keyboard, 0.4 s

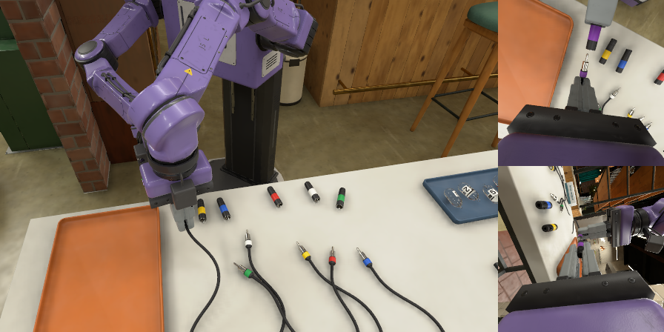R -141 463 462, 40 0 -92, 0 -100 0, 13. L -101 459 368, -1 100 0, 91 1 40, 4. Camera 524, 1 67 74, 100 -1 0

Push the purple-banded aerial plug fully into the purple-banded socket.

R> a1 r1 s1 x12 L> r1 s1 x4
